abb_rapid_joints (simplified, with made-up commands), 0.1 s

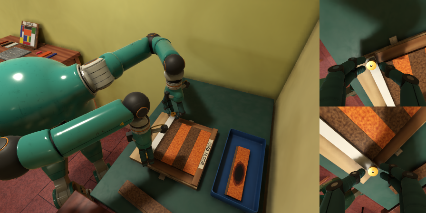R joints 134 -8 -71 57 92 -93 106, 358 280 36, 0 1 -100, 98 -22 0, 32, tips 0 -25 145, 12 24 146, -12 24 147. L joints -36 69 76 135 97 -98 -153, 237 476 36, 0 1 -100, 99 13 0, 30, tips 0 23 145, 12 -23 146, -12 -24 146. Torso joints 303. Base. Camera 700 172 585, -66 34 -68, 49 87 -5
T_ROB_R: MoveAbsJ [134.5,-7.6,-70.7,56.9,91.9,-93.0,105.9], v10, fine, tool0;
T_ROB_R: g_MoveTo 31.9;
T_ROB_R: Set_thumb [0.0,-25.4,145.2];
T_ROB_R: Set_index [11.5,23.5,146.0];
T_ROB_R: Set_middle [-11.5,23.6,146.6];
T_ROB_L: MoveAbsJ [-36.3,69.3,76.4,134.6,97.1,-98.0,-153.5], v10, fine, tool0;
T_ROB_L: g_MoveTo 29.6;
T_ROB_L: Set_thumb [0.0,23.2,144.6];
T_ROB_L: Set_index [11.5,-23.3,146.3];
T_ROB_L: Set_middle [-11.5,-23.7,146.3];
Set_torso [303.4];
Set_base [0.0,0.0,0.0];

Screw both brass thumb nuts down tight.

T_ROB_R: MoveAbsJ [134.5,-7.6,-70.7,56.9,91.9,-92.9,105.9], v10, fine, tool0;
T_ROB_R: g_MoveTo 32.6;
T_ROB_R: Set_thumb [0.0,-24.9,145.4];
T_ROB_R: Set_index [11.5,24.5,146.6];
T_ROB_R: Set_middle [-11.5,24.1,146.8];
T_ROB_L: g_MoveTo 33.1;
T_ROB_L: Set_thumb [0.0,25.3,145.2];
T_ROB_L: Set_index [11.5,-24.9,146.6];
T_ROB_L: Set_middle [-11.5,-25.0,146.6];
Set_base [0.1,0.1,0.0];
